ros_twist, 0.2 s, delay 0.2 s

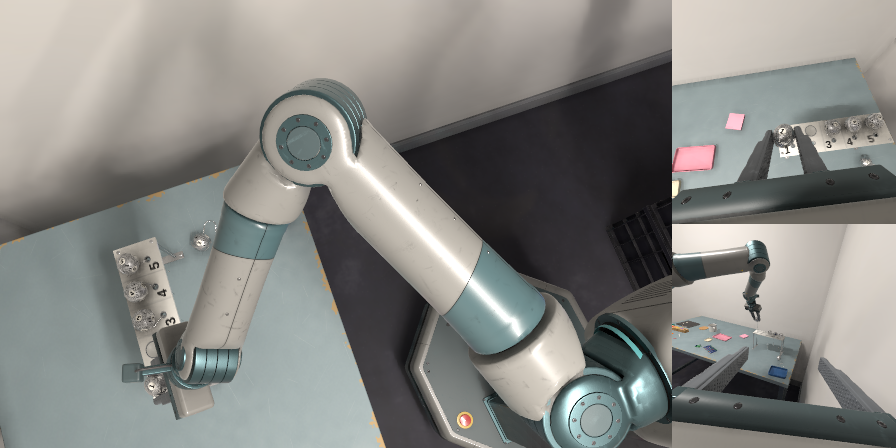R 686 -31 524, -14 95 -27, 99 14 -1, 128. L 320 750 307, 5 52 -86, 100 -9 0, 38. Camera 232 466 1349, 20 -9 -98, -42 -91 0

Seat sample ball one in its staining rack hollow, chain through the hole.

right_twist: {linear: {x: 0.001, y: 0.002, z: -0.001}, angular: {x: 0.00, y: 0.00, z: 0.00}}
right_gripper: {position: 0.128}
left_twist: {linear: {x: 0.041, y: 0.044, z: -0.152}, angular: {x: 0.00, y: 0.00, z: 0.00}}
left_gripper: {position: 0.034}
